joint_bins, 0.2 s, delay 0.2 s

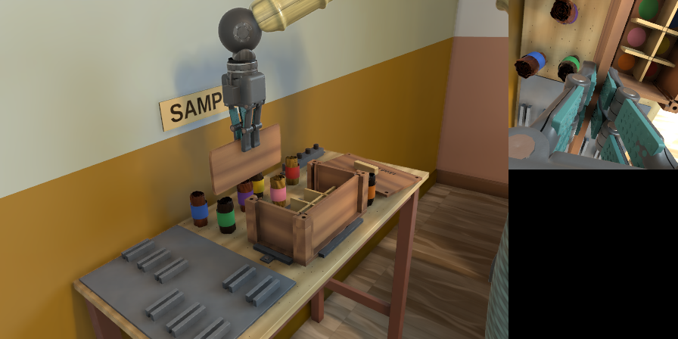R joints 139 20 45 101 -46 -65 -40, 714 -38 219, 1 0 -100, -100 -5 -1, 8. Torso joints 504. Camera 125 539 507, 65 -65 -40, -73 -68 -6

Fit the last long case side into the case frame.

134 138 121 140 123 131 127 11 128
